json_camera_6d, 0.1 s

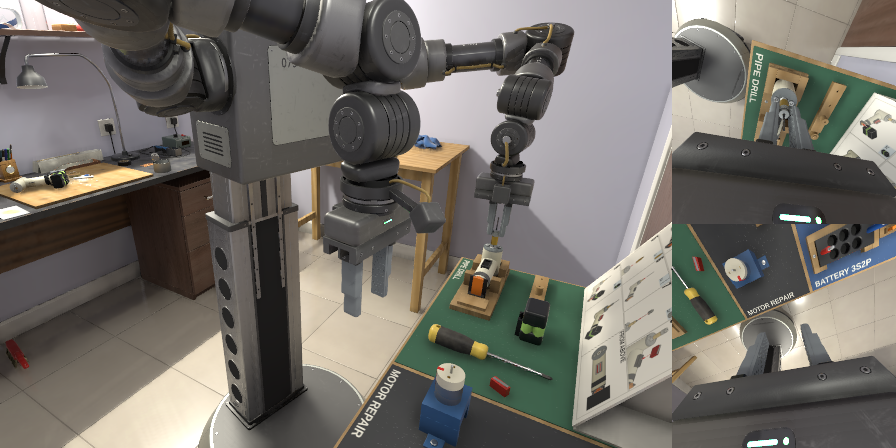R 38 89 512, -1 92 39, -64 30 -71, 46. L 359 13 918, -1 92 39, 88 19 -43, 15. Base. Camera 1291, 1 -92 -39
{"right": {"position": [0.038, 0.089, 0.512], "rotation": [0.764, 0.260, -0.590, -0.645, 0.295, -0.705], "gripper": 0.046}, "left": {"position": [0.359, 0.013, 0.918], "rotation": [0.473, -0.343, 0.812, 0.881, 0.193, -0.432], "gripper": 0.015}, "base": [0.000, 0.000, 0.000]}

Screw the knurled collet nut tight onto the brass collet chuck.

{"right": {"position": [0.038, 0.089, 0.511], "rotation": [0.764, 0.260, -0.590, -0.645, 0.295, -0.705], "gripper": 0.046}, "left": {"position": [0.359, 0.013, 0.918], "rotation": [0.864, -0.192, 0.466, 0.504, 0.345, -0.792], "gripper": 0.000}, "base": [0.000, 0.000, 0.000]}
